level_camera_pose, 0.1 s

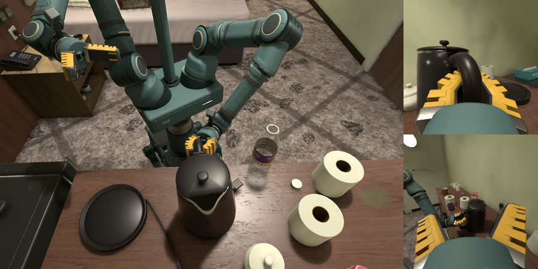R -248 292 443, 86 7 -51, -49 -19 -85, 87. L -32 527 347, -42 -29 -86, -90 22 37, 0. Camera 1622, -2 78 62, 100 2 0
R438573361586507449451481415087 L492632337458471414410522537000

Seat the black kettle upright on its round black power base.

L492631337457471414410523537000
